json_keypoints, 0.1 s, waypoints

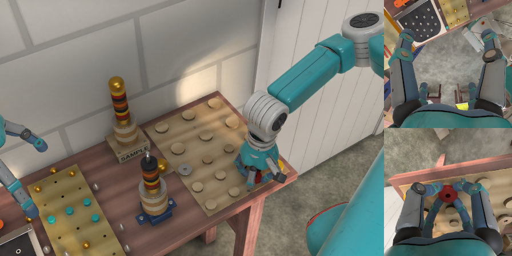R 356 -199 11, 0 0 -100, 97 25 0, 28, tips 0 -20 123, 20 0 123, 0 21 123, -21 0 123. L 508 249 374, 0 0 -100, 0 -100 0, 126, tips 0 73 123, 73 0 123, 0 -73 123, -73 0 123. Camera 109 336 819, 42 -52 -74, -79 -61 -2
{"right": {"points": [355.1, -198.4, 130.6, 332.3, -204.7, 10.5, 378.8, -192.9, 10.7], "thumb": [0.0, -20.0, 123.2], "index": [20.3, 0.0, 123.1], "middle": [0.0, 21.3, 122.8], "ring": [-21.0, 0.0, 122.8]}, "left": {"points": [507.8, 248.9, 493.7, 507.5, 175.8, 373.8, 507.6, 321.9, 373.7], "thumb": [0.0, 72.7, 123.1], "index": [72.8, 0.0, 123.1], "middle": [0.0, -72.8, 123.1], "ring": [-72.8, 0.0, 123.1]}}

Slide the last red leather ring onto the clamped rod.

{"right": {"points": [357.6, -195.4, 143.2, 342.9, -199.0, 23.1, 373.7, -191.1, 23.3], "thumb": [0.0, -7.5, 116.5], "index": [2.6, 0.0, 114.5], "middle": [0.0, 3.6, 114.3], "ring": [-4.1, 0.0, 114.4]}, "left": {"points": [507.6, 248.7, 493.3, 507.4, 175.7, 373.3, 507.3, 321.8, 373.3]}}
